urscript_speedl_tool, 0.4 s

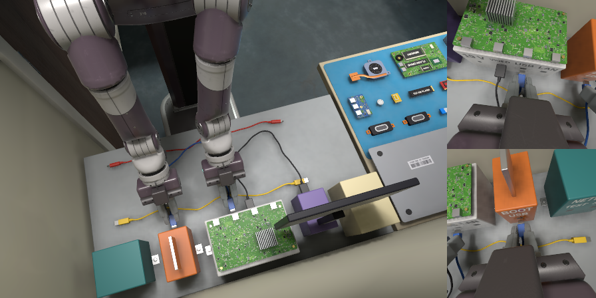R -142 751 99, 18 77 -61, -96 -1 -29, 15. L 7 753 142, 17 76 -62, -97 1 -25, 15. Base. Camera 813, -1 94 35, 100 1 0

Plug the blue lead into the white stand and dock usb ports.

speedl(in_tool([0.041, 0.000, 0.031, 0.00, 0.00, 0.00]), a=5) # right
rq_move(255) # right
speedl(in_tool([0.039, 0.000, 0.031, 0.00, 0.00, 0.00]), a=5) # left
rq_move(255) # left
set_base([0.000, 0.000, 0.000])
